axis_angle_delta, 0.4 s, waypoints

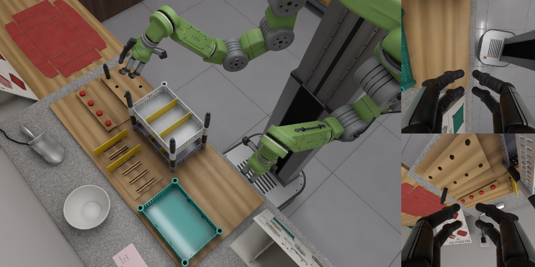R 537 -422 220, 51 -27 -82, 47 88 0, 28, tips 18 -22 146, 18 22 147, -18 22 147, -18 -21 146. L 370 129 132, 1 -7 -100, -99 -11 0, 14, tips 18 15 146, 18 -15 146, -18 -15 146, -18 15 147. Base. Camera 822 337 1184, -32 -36 -88, -82 57 6

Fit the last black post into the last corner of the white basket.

right position: 4.5 -14.2 -7.1; rotation: 0.01 0.01 -1.00 12.4; index: 0.0 0.0 0.0; middle: 0.0 0.0 0.0; ring: 0.0 0.0 0.0
left position: 0.0 0.0 0.0; rotation: 0.46 0.89 -0.01 0.1; thumb: 0.0 -0.1 0.0; index: 0.0 0.1 0.0; middle: 0.0 0.0 0.0; ring: 0.0 0.0 0.0
base: 0.0 0.0 0.0
